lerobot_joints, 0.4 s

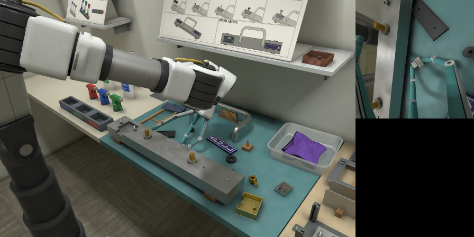R joints 60 32 -80 69 103 -92 63, 482 -158 22, -54 31 -78, 68 -39 -62, 107, tips 0 -137 177, 22 17 200, -14 0 198. Torso joints 451. Base. Camera -146 -763 672, 61 59 -52, 66 -75 -8
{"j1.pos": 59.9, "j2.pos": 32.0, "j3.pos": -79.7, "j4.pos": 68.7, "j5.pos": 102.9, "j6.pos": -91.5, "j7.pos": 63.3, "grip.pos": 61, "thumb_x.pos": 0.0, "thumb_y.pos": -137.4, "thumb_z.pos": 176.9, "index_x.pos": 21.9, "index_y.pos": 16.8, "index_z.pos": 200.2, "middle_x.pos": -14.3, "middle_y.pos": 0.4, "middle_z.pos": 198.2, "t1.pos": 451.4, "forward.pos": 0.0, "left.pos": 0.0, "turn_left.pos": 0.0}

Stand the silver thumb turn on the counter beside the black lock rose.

{"j1.pos": 61.7, "j2.pos": 28.6, "j3.pos": -80.8, "j4.pos": 60.9, "j5.pos": 103.0, "j6.pos": -93.5, "j7.pos": 58.4, "grip.pos": 53, "thumb_x.pos": 0.0, "thumb_y.pos": -137.4, "thumb_z.pos": 176.9, "index_x.pos": 6.8, "index_y.pos": 10.1, "index_z.pos": 198.3, "middle_x.pos": -3.5, "middle_y.pos": 9.9, "middle_z.pos": 195.9, "t1.pos": 452.1, "forward.pos": 0.0, "left.pos": 0.0, "turn_left.pos": 0.0}
